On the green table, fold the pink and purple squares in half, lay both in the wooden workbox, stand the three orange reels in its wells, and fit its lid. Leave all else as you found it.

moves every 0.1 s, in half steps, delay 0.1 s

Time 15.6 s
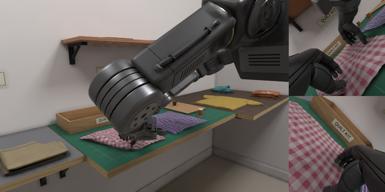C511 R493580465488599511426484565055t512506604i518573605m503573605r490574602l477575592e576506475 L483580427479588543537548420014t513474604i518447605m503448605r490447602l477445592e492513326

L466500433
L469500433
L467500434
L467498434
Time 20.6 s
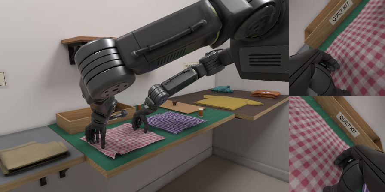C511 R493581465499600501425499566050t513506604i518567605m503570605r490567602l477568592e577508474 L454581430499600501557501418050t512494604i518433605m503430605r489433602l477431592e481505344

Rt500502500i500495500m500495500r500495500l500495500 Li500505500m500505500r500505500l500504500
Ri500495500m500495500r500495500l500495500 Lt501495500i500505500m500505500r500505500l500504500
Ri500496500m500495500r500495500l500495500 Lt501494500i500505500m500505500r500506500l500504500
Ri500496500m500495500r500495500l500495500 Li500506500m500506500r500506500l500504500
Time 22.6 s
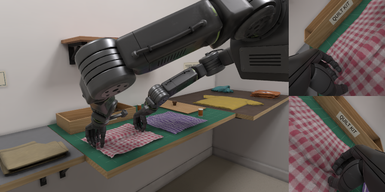C511 R493582465499600501425498566002t514532601i517546603m503546603r490548603l477550592e577508474 L454581430499600501558501418020t512484605i518443605m503460605r489461602l476460591e481505344

Ri500494499m500494499r500495500l500495500 Lt502478495i500510498m501504498r500496500
Rt500507498m500494499r500496500l500495500 Lt502473492i499512497m500505497l500497500
R503502500t500508498i500493498m500494499r500496500l500496500 Lm500505498r500501500l501500500
Rt500510497i500492498m501494499r500496500l500496500 Lt501488496i500506498m500505498r500502500l500502500
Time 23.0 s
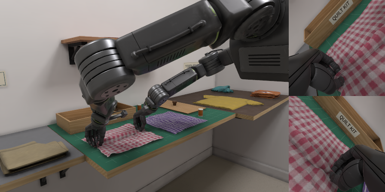C511 R493582465499600501425498566000t514532601i517545604m503543604r489542603l477544592e577508474 L454582430499600501558501418000t514466601i517453603m504462603r489457602l477455591e481505344

Ri499491497m501493498 Lr500502500
R504502499t500512496i499490497m501493498r500497499l500497500 L501498499t500489496i500505499m501506498r500503500l500503500
R504498499m500492498 L501494499t500489496
R504496499t501513495i500490496 Li499506498m501505498r500502500l501502500
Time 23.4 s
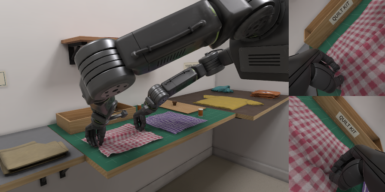C511 R493581465499600501425498566000t514532602i517544605m504542605r489539602l476540592e577507474 L454581430499600501558501418000t515465602i517453604m504463604r489460603l476458591e481505344

Rt501515494i499489496m500492497 Lt500488496i500507498r500502500l500502500
Ri499489496m501492497 L503496500t499488495
hold
Rt501516494i499488496m502493497
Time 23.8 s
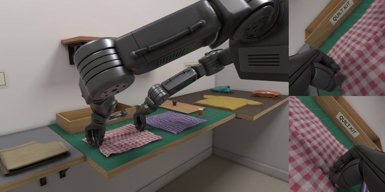C511 R493581465499600501425498566000t515531603i518543605m502538605r489538602l476540592e577507475 L454581430499600501558501418000t516464602i518453604m505462605r489462603l476460591e481505343

Rt500517494
Ri498487495
hold
R503500500t501517493i500486494
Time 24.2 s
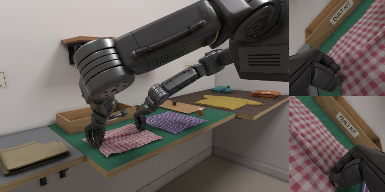C511 R493581465499600501425498566000t514532603i514544606m503538605r489538602l476540592e577507475 L454581430499600501558501418000t516464602i518453604m505462605r489462603l476460591e481505343

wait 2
Rt501517493
R504496502t501515494i503487495 L501494499t499490496i499506498m499505497
R503488503501500501500t501514495m501495497 L501488499501500501500t498491496
R504478504t500513495i501488495m501496497 L499478499503500503500t498492497i499505498m500504498
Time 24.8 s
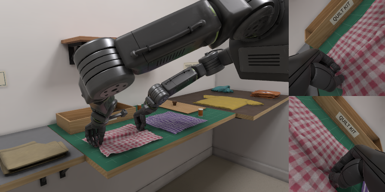C511 R493581466499600501425498566000t515533603i520543606m504538605r489538602l476540592e577507475 L454580430499600501558502418000t516464602i517453604m503464604r489462603l476460591e481504343

R504468507503500503500 L496466498504500504500
R503462506504500504500t499512496i496490496 L494460500506500503500t499493498m501502499
R498460504506500506500m499495498 L497458503506500503500
R496462501t499511496 L501462507506500503500
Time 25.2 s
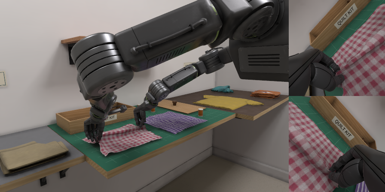C511 R493574466496600504425494566000t515533604i519543606m504538606r489538602l476540592e578504478 L453573430497600505558506418000t516464602i517452605m504463605r489462603l476460591e481502341

R493468498504500504500 L505468511504500504500
R493478496 L507476510t498494497e496490504
R496488496
hold
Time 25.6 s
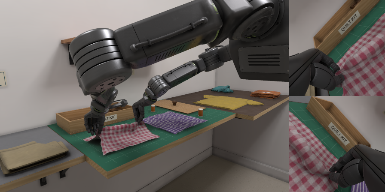C511 R491570466494600505425492566000t515533604i519543606m503537605r489538602l476540592e577503478 L453570432495600506558508419000t516464602i517453604m504464605r489462603l476460591e480500340

Lt498494498
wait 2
R497486506503500503500 L497488506504500502500
R493472513506500506500 L493474513507500504500
R481450524510500513500e494472508 L481450524513500510500
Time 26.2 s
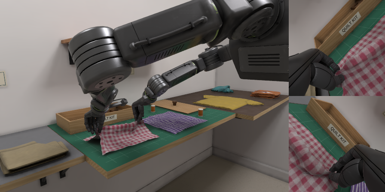C511 R490567468492599507425489566000t514533604i519543606m503537605r489538602l476540592e577502478 L452567433494599509557511419000t516464602i517452604m504464605r489462603l476460591e480500340

R471430536514500517500 L471430536518500513500
R462418547517500520500 L461416546521500516500
R455416554519500523500 L454414553524500516500
R452430557519500523500 L451430556525500517500
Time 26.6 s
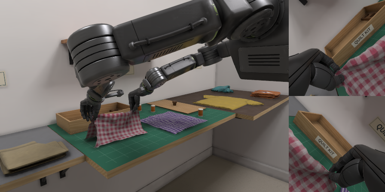C511 R483555475482597516427475564000t514533604i519542606m503537605r489538602l476540592e577495480 L445554441486597520556524421000t516464602i517453604m504464605r489462603l476460591e479498342

R455450551519500523500 L454452553525500517500
R474484531519500520500 L475484532522500517500
R498512504517500517500e497516491 L498512504518500513500
R529540472512500513500 L527538471515500510500
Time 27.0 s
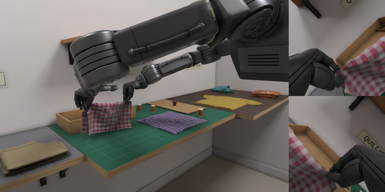C511 R477550482470591527431459560000t514532604i519542606m503537605r489538602l476540592e575496479 L439550448476591533553540425000t516464602i517453604m504464605r489462603l476460591e480502344

R549554450507500510500 L548554449511500509500
R558566439504500507500 L558566439
R558568439503500506500e516548490 L558570439504500504500
R555570442503500503500e510546485 L555570442e536534454
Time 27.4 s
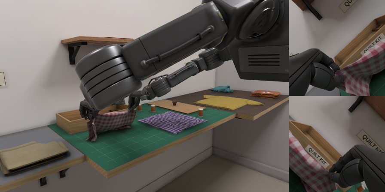C511 R485561472465588531434453558000t514532604i519542606m503537605r489538602l476540592e579504479 L447561438473589538551546427000t516464602i517453604m504464605r489462603l476460591e486510334

R552570444e510544482 L552568444503500503500e535532458
R549564447501500501500e509544480 L549564447
R545558451e516550479 L545558451
R542550457e522556479 L542550457
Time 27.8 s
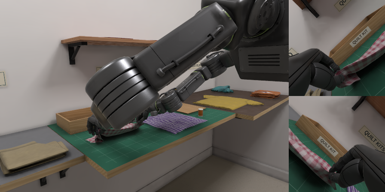C511 R494573463464588532434452558000t514532604i519542606m503537605r489538602l476540592e581512475 L456573428472588539550548428000t516464602i517453604m504464605r489462603l476460591e493515327

R536542463e527556479 L538542464
R527530474e523544483 L529530472500500500500
R519520482e517532486 L517520481
R511510492 L510510490
